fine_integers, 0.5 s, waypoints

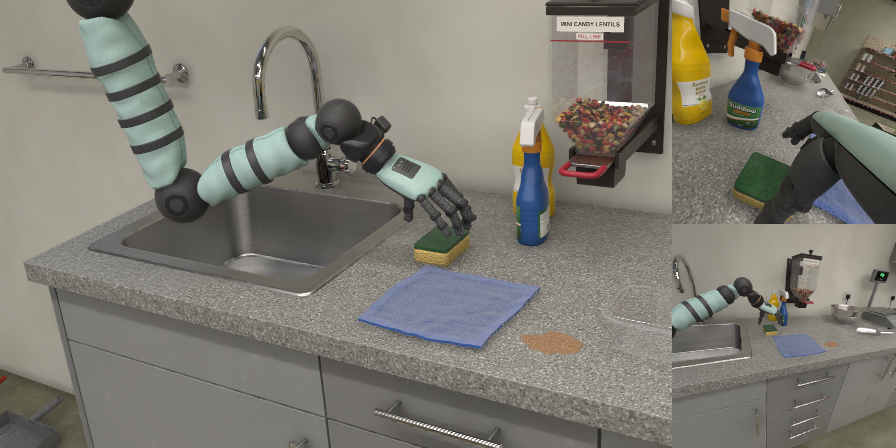R 475 222 980, 10 30 -95, 99 -4 10, 96, tips 15 -13 123, 26 106 124, 5 106 125, -16 101 122, -38 95 106. Base. Camera 1143 -1011 1551, -54 75 -38, 83 55 -10
47492,22207,98038,-21163,-20726,-4371,9600,1490,-1256,12288,2593,10551,12441,500,10604,12526,-1566,10144,12216,-3825,9530,10635,0,0,0

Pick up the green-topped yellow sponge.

47635,22899,95538,-21177,-20721,-4340,8821,1498,-517,12408,2516,9741,12551,500,10105,12526,-1574,9716,12167,-3899,9767,10595,0,0,0
